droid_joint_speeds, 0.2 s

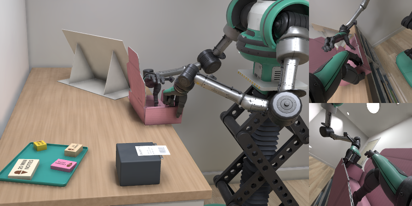R joints 24 26 -32 77 126 -70 -96, 430 -11 930, -2 81 -58, -2 58 81, 96, tips 14 -37 105, 21 130 107, 4 130 108, -13 131 104, -31 125 83. L joints 12 36 -22 115 69 -75 -46, 374 98 903, 2 -10 -99, -18 98 -10, 21, tips 15 -32 123, 24 -69 125, 6 -69 125, -10 -41 62, -21 -40 57. Torso joints 334. Base. Camera 652 1472 1403, -13 -94 -31, -99 12 5

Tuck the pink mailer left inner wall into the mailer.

[0.00, 0.00, 0.00, 0.00, 0.00, 0.00, 0.00, 0.00, 0.000, 0.000, 0.000, 0.000, 0.000, 0.000, 0.000, 0.000, 0.000, 0.000, 0.000, 0.000, 0.000, 0.000, 0.000, -0.36, -0.01, 0.34, -0.09, 0.58, 0.31, -0.58, 0.94, 0.004, -0.007, 0.003, 0.000, 0.000, 0.000, 0.000, 0.000, 0.000, 0.000, 0.000, 0.000, 0.000, 0.000, 0.000, 0.000, 0.000, 0.000, 0.00]
